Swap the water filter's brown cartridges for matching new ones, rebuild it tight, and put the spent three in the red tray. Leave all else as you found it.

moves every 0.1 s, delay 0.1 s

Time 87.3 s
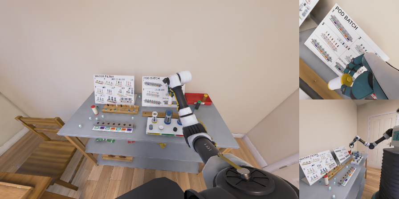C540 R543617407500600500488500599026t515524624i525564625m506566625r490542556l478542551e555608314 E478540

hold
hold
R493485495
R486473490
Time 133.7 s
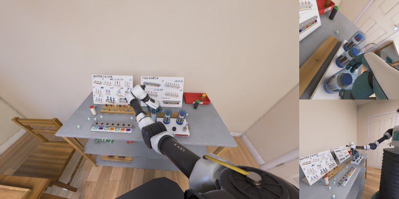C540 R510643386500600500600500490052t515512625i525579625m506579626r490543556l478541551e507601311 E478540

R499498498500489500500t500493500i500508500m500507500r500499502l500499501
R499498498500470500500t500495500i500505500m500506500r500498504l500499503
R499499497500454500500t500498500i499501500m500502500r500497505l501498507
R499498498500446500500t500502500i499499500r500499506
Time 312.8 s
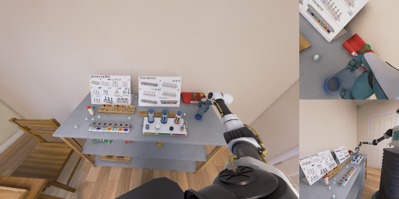C540 R612652401500600500480500598051t514513624i524579625m506579625r490543556l478542551e593596301 E478540

R499483498500500500500t500496500i499505500m500505500
R497468498500501500500t500492500i500508500m500508500r500499502l500499501
R491458496500500500500t501495500i500505500m500505500r500498506l501498505
R480459492500497500500t501498500i500501500m500501500r500499504l500498504
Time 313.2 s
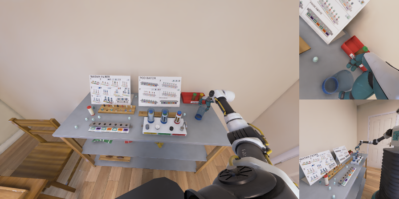C540 R611642400500600500480500598066t514506624i524587625m506587625r490542558l478541552e598593299 E478540

R466471487500494500500t501501500r500497504l501499506
R454484484500491500500r500498504
R447494482500490500500t500501500l501499504
R446495482500490500500l500500502
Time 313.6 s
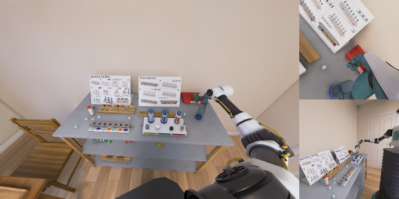C540 R595635395501600500470500595064t515507624i523586625m506586625r490539564l479539558e605589292 E478540

R446496482499490501500r500500502l500500501
R447496483499490501500r500501501
R446497482500490501500r500501501
R447496483500490500500r500501501
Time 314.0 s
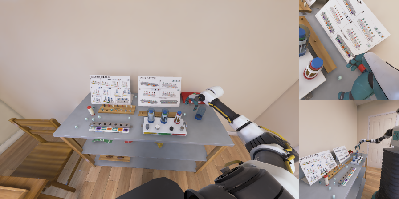C540 R574634388500600500457500590064t515507624i523586625m506586625r490540565l479539559e605592289 E478540

R453496485500491500500
R460496488500493501500
R475498492500496501500
hold
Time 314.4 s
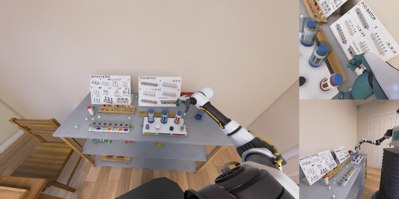C540 R559633383500600500449500586063t515507624i523586625m506586625r490540566l479539559e601600289 E478540

hold
hold
hold
R499509499t500506500i500494500m500495500
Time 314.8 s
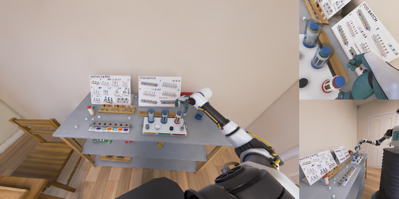C540 R559633383499600500449500586063t515507624i523586625m506586625r490540566l479539559e600600289 E478540

R498520499i500490500
R498524499t500505500i500495500m500495500
R499516500t500504500i500495500m500495500
R500508499500500499500t500504500m500495500
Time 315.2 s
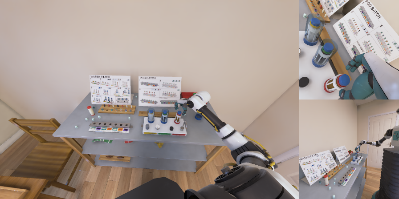C540 R559641383499600500449500586050t515514624i523578626m506579625r490540566l479539559e597605288 E478540

Rt500504500
R499499499t500504500i500498500
Rt501514498i500493499m500493498r500500498l500500498
Rt500504500i500498500m500498500r500500499l501500500
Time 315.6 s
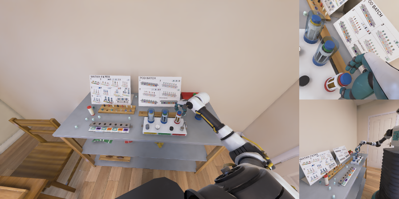C540 R559642383500600500449500586039t515521624i523573625m506574625r490540566l478539559e596606288 E478540

Rt500497500i500502500m500501500r500500501l500500501
Rt499501501i500496500m500497501r500500501
Rt500503500i500495500
R499498499500499500500t500504500
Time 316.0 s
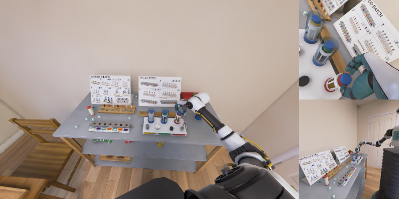C540 R559642383500600500449500586032t515524624i523569625m506571625r490540566l478539560e596606288 E478540

R499498499500500500500t500504500i500496500m500495500
Ri500495500m500495500
Rt500503500i500495500m500495500
Rt499500500i500499500m501500500
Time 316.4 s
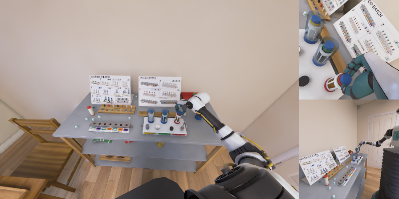C540 R559642383500600500449500586025t515525625i524565626m506566626r490540566l478539560e597605288 E478540

Rt500505499i500499499m500499499r500500499l501500499
Rt501508498i500498499m500498499r500500497l501500497
Rm500497499
Ri499496500m500496499r500500497l501500497
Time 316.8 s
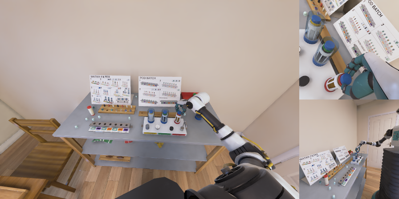C540 R559642383500600500449500586024t515527624i524566625m506566625r490540564l479539557e597605288 E478540

Ri499496499r500500497l500500498
Rr500500497l500500498
Rr500500497l500500498
hold
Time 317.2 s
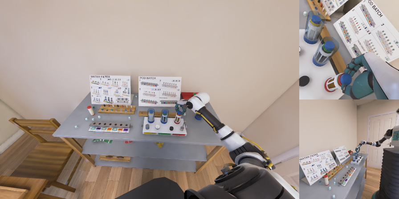C540 R559642383500600500449500586024t515526624i524565625m506566625r490540560l479539554e597605288 E478540

Rr500501498l500501498
R499493500
R499483500
R503475499r499501499l500501499
R510473499
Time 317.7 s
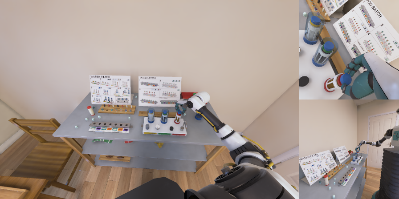C540 R559638383500600500449500586024t515526624i524565625m506566625r490541558l479540553e599602289 E478540

R521485498
R533505497
R541523497
R545532497
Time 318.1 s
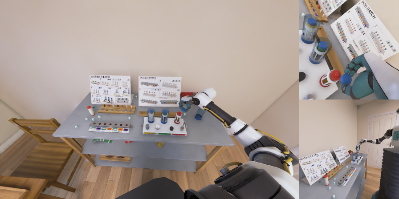C540 R569636383500600500449500586024t515526624i524565625m506566625r490542558l478541552e609588286 E478540

R542536497
R539541497
R531547497
R523551498
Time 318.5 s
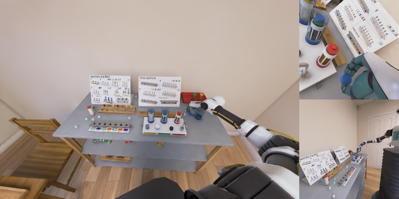C540 R586652382500600500449500586024t515526624i524565625m506566625r490542558l478541552e609591284 E478540

R514550498
R506545499
R501535499
R499525499
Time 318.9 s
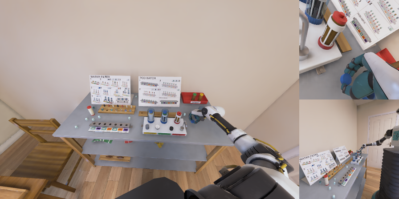C540 R591671382500600500449500586024t515526624i524565625m506566625r490542558l478541552e599604285 E478540

R499514499
R499505499
hold
hold
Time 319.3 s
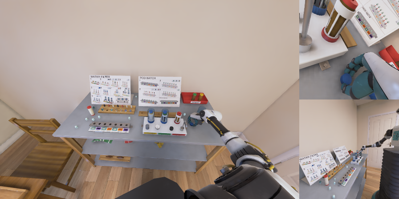C540 R591677382500600500449500586024t515526624i524565625m506565625r490542558l478541552e597607285 E478540

R499498499500499500500t500504500i500498500m500498500
Rt500499500i500499500m500499500
R499498500500499500500t500498500i500502500m500502500
R499495500t500496500i500505500m500505500
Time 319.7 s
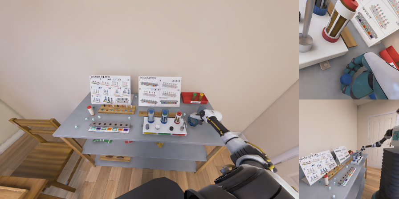C540 R591677382500600500448500585027t515524624i524566625m506566626r490542558l478541552e597607286 E478540

R499481499t500490500i500512500m500513500r500500502l500500502
R499464499500501500500t500492500m500511500r500498503l500500503
R496450499m500506500r500499506l501498505
R491445499500500500500
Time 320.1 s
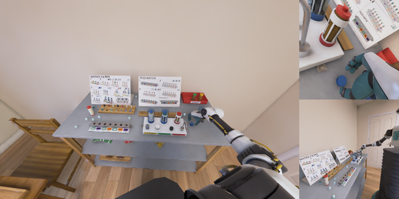C540 R591666382500600500448500586046t515516624i524577625m506578626r490540561l478541555e604599284 E478540

R482445500500498500500r500500504l500500502
R474447501500496500500l500500502
R466452502500494500500r500500502
R460457502500494500500
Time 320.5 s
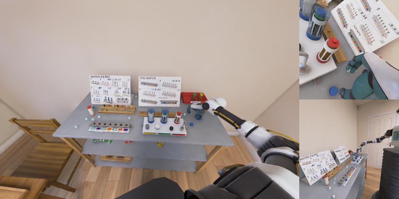C540 R582645383500600500444500583047t515516624i524578625m506578626r490540565l478540559e611585285 E478540

R455463502499493500500
R452470502499493500500
R456483502500493501500
R464497501500495501500
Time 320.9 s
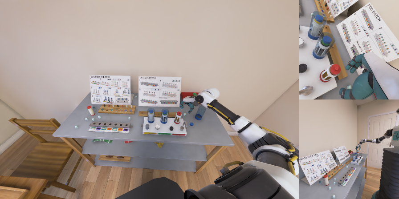C540 R565634383500600500437500577047t515516624i524578625m506578626r490540566l478540559e604593289 E478540

R478514500500497500500
R488525500500498500500
R497526499
R499519499
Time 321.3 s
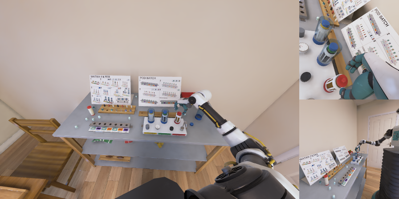C540 R559642384500600500434500575047t515516624i524578625m506578626r490540566l478540559e597604290 E478540

R500509499
R499503499
hold
hold
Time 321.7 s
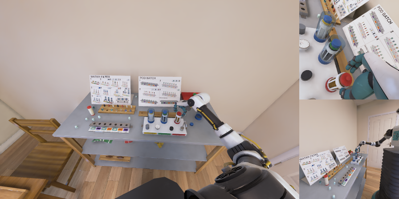C540 R559645384500600500434500575047t515516624i524578625m506578626r490540566l478540559e595605290 E478540

hold
Rt500505500i500495500m500494500
hold
Rt500505500i500495500m500494500
Rt500504500i500495500m500494500
Rt500504500i500495500m500494500
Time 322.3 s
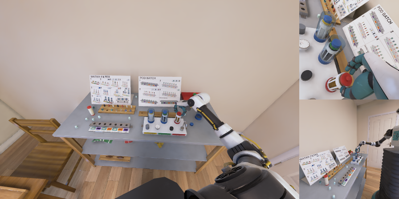C540 R559645384500600500434500575036t515521624i524572625m506571626r490540566l478540559e595605289 E478540

Rt500504500i500495500m500494500
Rt500499500i500495500m500499500
Rt500499500i500495500
Rt500504500i500499500m500497499
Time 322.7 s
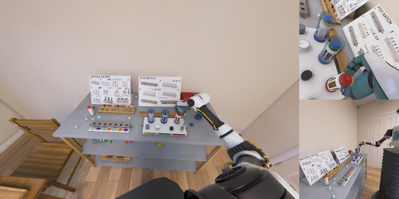C540 R559645384500600500434500575031t515521625i524567626m506567626r490540566l478540559e596605290 E478540

Rt501513498i499497499m500494498r500500498l501500499
Rm500493498r500500497l501500497
Rt501514497i499495498m500493497
Ri499494498m500492497r500500497l501500498
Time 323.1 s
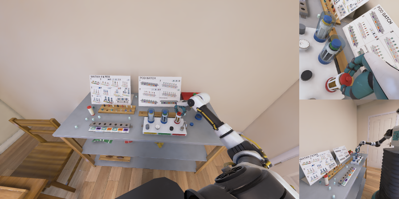C540 R559645384500600500434500575028t515523625i524566626m506566626r490540564l479540557e595605289 E478540

Rr500500497l501500498
Rl500500498
R499493499r500500497l500500498
R499483499
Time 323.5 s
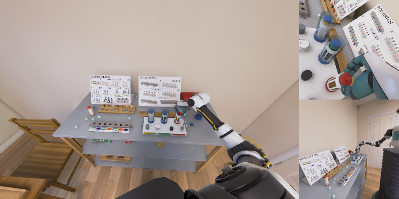C540 R559644383500600500434500575028t515523625i524566625m506566625r490540560l479540554e596605290 E478540

R499474500r500501497l500501498
R499470500
R499470499t501515496i499494498l500501498
R499471499t501517495i499493498m499491497r500501499
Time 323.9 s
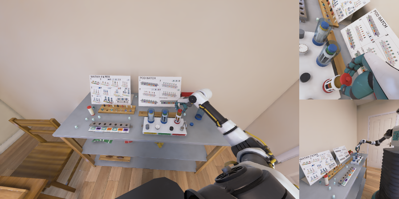C540 R559634384500600500434500575028t515524625i524566625m506566625r490541558l478541552e599599291 E478540

R499471499t501519495i499492498m499490496l500501499
R499471499r500501499
R500470500500501500500r500501499
R501467500
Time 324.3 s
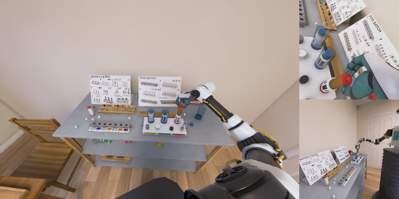C540 R559624384500600500434500576027t515524624i524566625m506566625r490542556l478542551e602593293 E478540

R509469504500507500500
R523474509500516500500
R537484515500525500500
R548494519500532500500
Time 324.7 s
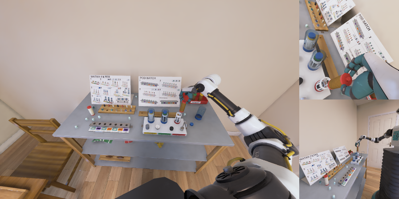C540 R567614387500600500450500587027t515524624i524566625m506566625r490542556l478542551e607584293 E478540

R552502521500535500500
R553505522500536499500
R553505522500536499500
R552505522500536499500
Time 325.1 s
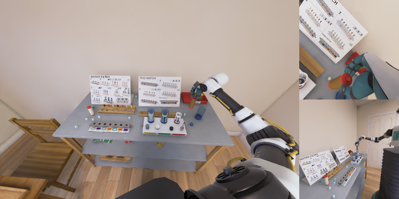C540 R588616396499600500496500600027t515524624i524566625m506566625r490542556l478542551e604588295 E478540

R549504520500535499500
R543504518500531499500
R531503512500523499500
R514501505
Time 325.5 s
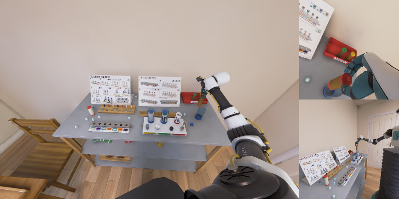C540 R606618403499600500537501593027t515524624i524566625m506566625r490542556l478542551e593594303 E478540

R502499500
R499498498500500499500
hold
hold
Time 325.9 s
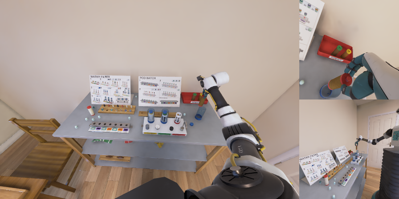C540 R607618404500600500540500592027t515524624i524566625m506566625r490542556l478542551e592594304 E478540

B500497503
B499491507
B498484512
B498478516
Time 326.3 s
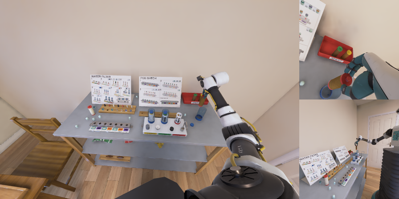C540 R608618404500600500540500592027t515524624i524566625m506566625r490542556l478542551e593594305 E478540

B497472521
B497467525
B496462529
B497459531
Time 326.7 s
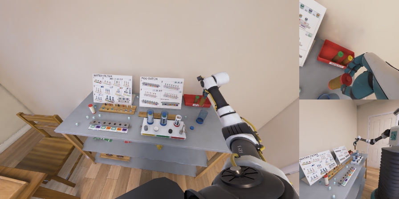C540 R608618404500600500540500592027t515524624i524566625m506566625r490542556l478542551e592594305 E478540

B496456533
B496454535
R498497499 B496453536
B496453536
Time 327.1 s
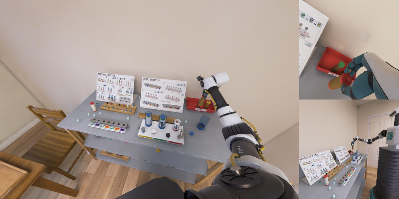C540 R607618404500600500540500592027t515524624i524566625m506566625r490542556l478542551e592594305 E478540

B496455534
Rt500518495r499501499 B496457533
B497459531
B497464528
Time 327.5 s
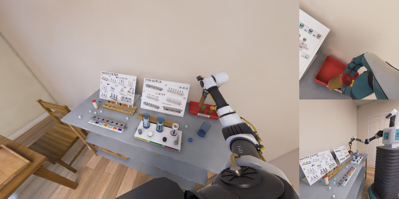C540 R607618404500600500540500592027t515524624i524566625m506566625r490543556l478542551e591594304 E478540

B497468524
B497474520
B498479516
B499486511
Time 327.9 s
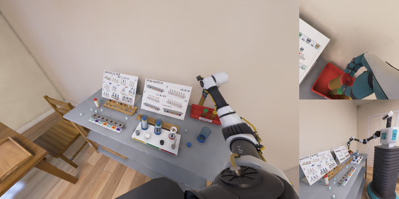C540 R606618404500600500540501592027t514524624i524566625m506566625r490543556l478542551e591594304 E478540

B500493505
hold
hold
hold
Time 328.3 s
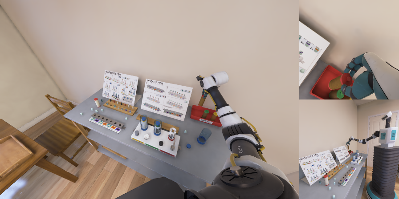C540 R606618404500600500539500592027t514524624i524566625m506566625r490543556l478542551e592594304 E478540

hold
hold
hold
hold
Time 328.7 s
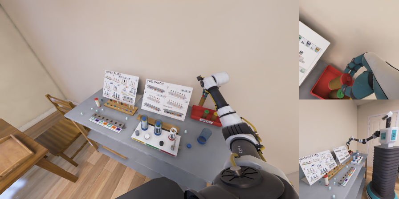C540 R607618404500600500540501592027t514524624i524566625m506566625r490543556l478542551e592594304 E478540

hold
R498500498
R498512498
R498526498
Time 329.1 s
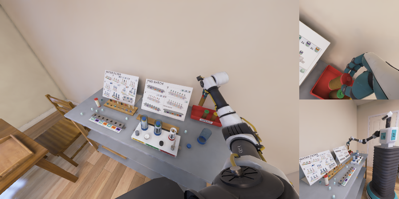C540 R607620404500600500540500592027t514524624i524566625m506566625r490543556l478542551e592595304 E478540

R498540498
R498546498
R498548498
R498546498501500499500
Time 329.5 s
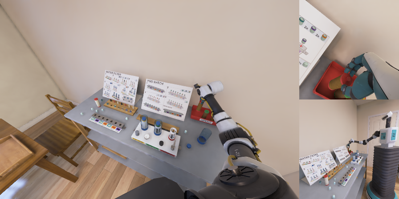C540 R606637404500600499539501592027t514524624i524566625m506566625r490543556l478542551e589601301 E478540

R498539498
R499531498t502518496i498491498
R499521499
R499515499
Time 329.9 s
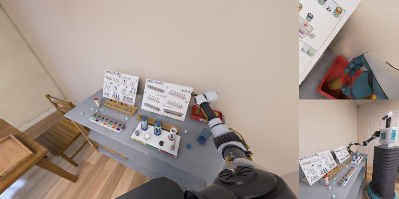C540 R606652404500600500539500592027t515524624i523566625m506566625r490543556l478542551e585606301 E478540

R499506499
hold
hold
hold
Rt501514496i499494498m500493497
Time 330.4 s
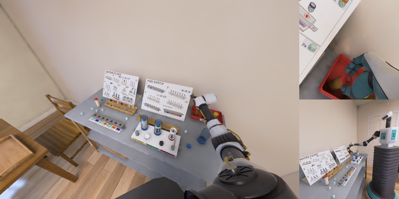C540 R606654404501600500539500592027t515524624i523566625m506566625r490543556l478542551e584607301 E478540

R499498499500499500500t500505499i500498499m500498499
Rt500499500i500501500m500501500
R499495499500499500500t500497500i500503500m500503500
R499483498500500500500t500495500i500505500m500505500
R498467498t501490500i500512500m500512500r500498504l501498503
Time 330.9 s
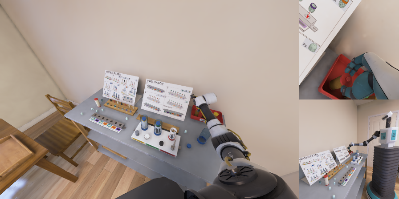C540 R606652404500600500539500592034t514520624i523569625m506569625r490543556l478542551e584606301 E478540

R493454497500500500500t501494500i500509500m500510500r500499504l500499503
R484452495500498500500m501506500r500498507l501498505
R471459491500494500500t500501500
R458471488500491501500r500500504l500500502
